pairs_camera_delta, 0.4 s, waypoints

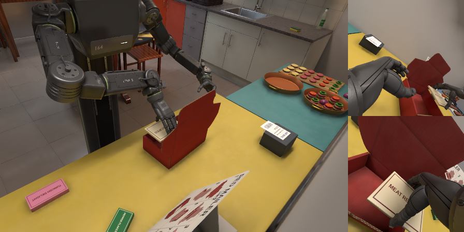R -30 43 904, -6 81 59, 73 44 -53, 81, tips 13 -15 101, 17 89 104, 3 89 105, -11 88 102, -23 84 87. L 145 -113 1088, -57 52 -63, -82 -41 41, 39, tips 12 -13 105, 18 -65 105, 4 -66 106, -10 -66 102, -23 -68 92. Base. Camera 718, 8 -79 -61

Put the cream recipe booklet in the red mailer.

R: position x=+51 y=-11 z=+38 rotation rx=+0.0 ry=-0.6 rz=-0.6 grip=-5 thumb thumb_x=-3 thumb_y=+8 thumb_z=+1 index index_x=+0 index_y=-12 index_z=+3 middle middle_x=+0 middle_y=-3 middle_z=+1 ring ring_x=+1 ring_y=-4 ring_z=+1 little little_x=+0 little_y=+0 little_z=+0 | L: position x=+0 y=+0 z=+0 rotation rx=+0.0 ry=+0.1 rz=-0.1 grip=+1 thumb thumb_x=+0 thumb_y=+0 thumb_z=+0 index index_x=+0 index_y=+0 index_z=+0 middle middle_x=+0 middle_y=+0 middle_z=+0 ring ring_x=+0 ring_y=+0 ring_z=+0 little little_x=+0 little_y=+0 little_z=+0
